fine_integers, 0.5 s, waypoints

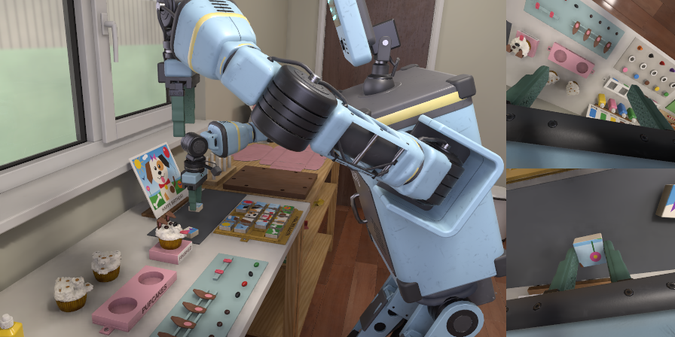R 565 -331 52, 0 -2 -100, 23 97 -1, 36. L 504 202 437, 0 0 -100, 0 100 0, 110. Base. Camera 365 1017 605, 1 -95 -30, -100 -1 2
56526,-33108,5219,3676,31151,-242,3626,50379,20231,43719,-7,31393,-29,11000,0,0,0

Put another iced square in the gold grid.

40243,-24615,5157,4465,31047,-91,3473,50390,20255,43674,-9,31395,-19,11000,-4,-1,0
